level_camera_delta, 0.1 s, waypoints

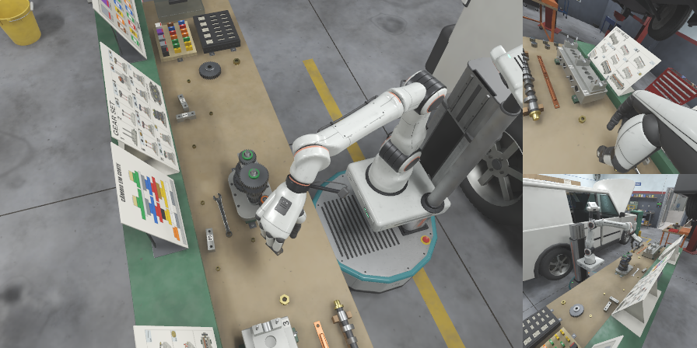R 80 1063 425, 8 100 -5, -64 1 -77, 23, tips 21 36 177, 21 97 178, 9 62 105, -14 57 94, -30 56 85. Base. Camera 2060, 1 85 52, 100 -1 0

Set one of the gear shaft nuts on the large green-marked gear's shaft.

R523541438503481507501t500500500i500500500m500500500r500500499l501500499 B500500500
